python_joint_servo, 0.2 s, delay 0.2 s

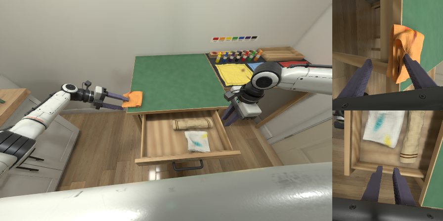R joints 102 69 -117 119 86 -74 -39, 380 -317 862, 0 0 -100, 100 -2 0, 24. L joints 51 33 -49 43 108 -71 -1, 599 211 787, 17 -75 -63, 14 -62 77, 72. Torso joints 362. Base. Head -6 54. Camera 142 -7 1321, 58 -6 -81, -10 -100 0
right.servo_j([1.772, 1.204, -2.035, 2.072, 1.501, -1.291, -0.686])
right.gripper.move(0.024)
left.servo_j([0.884, 0.579, -0.852, 0.753, 1.893, -1.239, -0.012])
left.gripper.move(0.072)
torso.move(0.362)
base.move(0.000, 0.000, 0.000)
head.move(-0.098, 0.949)

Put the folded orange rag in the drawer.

left.servo_j([0.869, 0.492, -0.737, 0.510, 2.024, -1.338, -0.250])
head.move(-0.101, 0.949)
